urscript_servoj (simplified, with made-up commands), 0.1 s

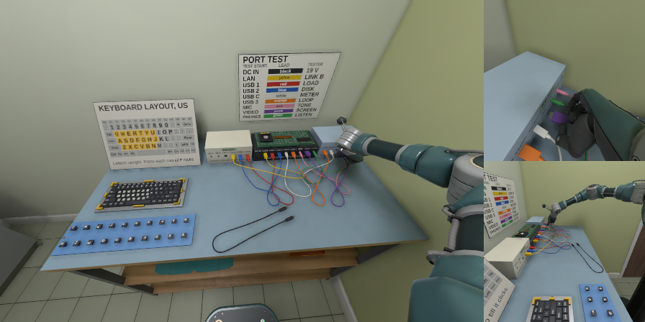R joints 94 57 -120 69 -124 58 -51, 650 -516 45, 40 4 -92, 3 -100 -3, 7, tips 17 31 106, 18 62 109, 7 45 63, -10 43 56, -22 42 51. Torso joints 670. Base. Head -4 45. Camera 135 -11 573, 70 -5 -71, -7 -100 0
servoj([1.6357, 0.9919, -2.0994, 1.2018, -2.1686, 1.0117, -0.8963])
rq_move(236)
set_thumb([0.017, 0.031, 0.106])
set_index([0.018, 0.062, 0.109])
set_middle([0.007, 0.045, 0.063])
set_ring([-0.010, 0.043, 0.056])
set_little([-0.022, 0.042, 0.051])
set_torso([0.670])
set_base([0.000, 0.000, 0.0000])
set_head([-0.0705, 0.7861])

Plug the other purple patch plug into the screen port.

servoj([1.6233, 0.9724, -2.0931, 1.1642, -2.1481, 0.9976, -0.9174])
rq_move(255)
set_thumb([0.018, 0.050, 0.096])
set_index([0.022, 0.042, 0.096])
set_ring([-0.011, 0.042, 0.056])
set_base([0.000, 0.000, -0.0002])
